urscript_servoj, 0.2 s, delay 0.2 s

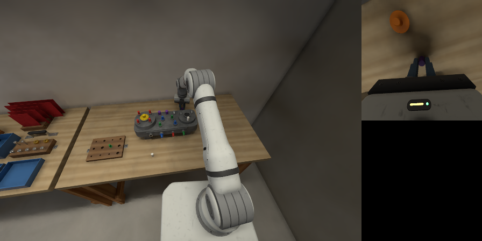R joints -8 58 70 0 52 18, 725 97 24, 0 0 -100, -17 -99 1, 17. Torso joints 557. Base. Head -3 49. Camera 1 146 725, 65 -3 -76, -5 -100 0
servoj([-0.1466, 1.0122, 1.2269, -0.0051, 0.9077, 0.3220])
rq_move(215)
set_torso([0.557])
set_base([0.000, 0.000, 0.0000])
set_head([-0.0513, 0.8623])

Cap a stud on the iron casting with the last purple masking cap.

servoj([-0.1534, 0.9550, 1.2644, -0.0055, 0.9263, 0.3291])
rq_move(219)
set_base([0.000, 0.000, 0.0004])
